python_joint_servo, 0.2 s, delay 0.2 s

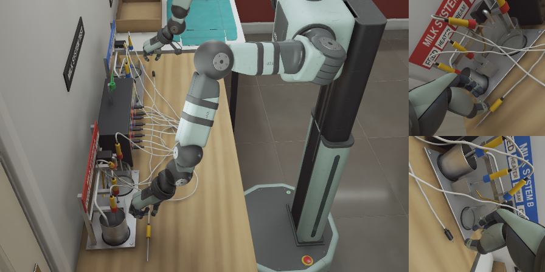R joints 113 14 -13 98 -6 28 -29, 540 -382 85, 5 -34 -94, 99 11 2, 11, tips 12 22 104, 13 57 105, 5 36 62, -8 34 56. L joints 107 12 -31 88 -35 17 -13, 538 390 82, -2 1 -100, -100 2 2, 21, tips 13 -23 104, 20 -57 105, 5 -56 105, -9 -33 55. Torso joints 834. Base. Camera 437 1113 1039, -6 -73 -68, -100 7 1
right.servo_j([1.973, 0.251, -0.221, 1.711, -0.096, 0.491, -0.513])
right.gripper.move(0.011)
right.move_thumb(0.012, 0.022, 0.104)
right.move_index(0.013, 0.057, 0.105)
right.move_middle(0.005, 0.036, 0.062)
right.move_ring(-0.008, 0.034, 0.056)
left.servo_j([1.873, 0.211, -0.538, 1.543, -0.608, 0.302, -0.224])
left.gripper.move(0.021)
left.move_thumb(0.013, -0.023, 0.104)
left.move_index(0.020, -0.057, 0.105)
left.move_middle(0.005, -0.056, 0.105)
left.move_ring(-0.009, -0.033, 0.055)
torso.move(0.834)
base.move(0.000, 0.000, 0.000)

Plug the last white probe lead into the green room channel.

right.servo_j([1.947, 0.252, -0.215, 1.693, -0.095, 0.498, -0.509])
right.move_thumb(0.012, 0.023, 0.104)
right.move_index(0.012, 0.057, 0.106)
right.move_middle(0.005, 0.037, 0.062)
right.move_ring(-0.008, 0.034, 0.055)
left.servo_j([1.847, 0.218, -0.528, 1.522, -0.602, 0.309, -0.221])
left.gripper.move(0.022)
left.move_thumb(0.013, -0.022, 0.104)
left.move_index(0.021, -0.056, 0.105)
left.move_ring(-0.009, -0.034, 0.054)
